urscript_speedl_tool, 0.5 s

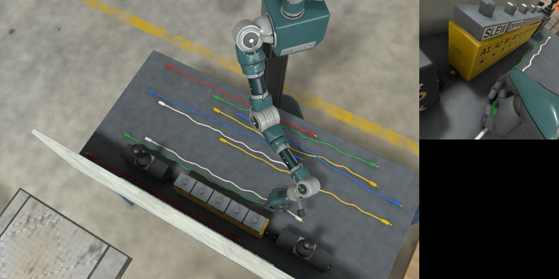R 127 1758 388, -4 97 -26, -99 -1 14, 3, tips 17 34 107, 18 60 108, 6 44 74, -10 40 66, -21 39 60. Base. Camera 1760, -8 92 38, 100 9 0

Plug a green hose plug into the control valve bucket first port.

speedl(in_tool([0.008, 0.003, -0.035, 0.15, 0.00, -0.60]), a=5)
rq_move(221)
set_thumb([0.000, -0.005, -0.001])
set_index([0.000, 0.003, 0.000])
set_middle([0.000, 0.000, 0.000])
set_ring([0.000, 0.000, 0.000])
set_little([0.000, 0.000, 0.000])
set_base([0.000, 0.000, 0.000])
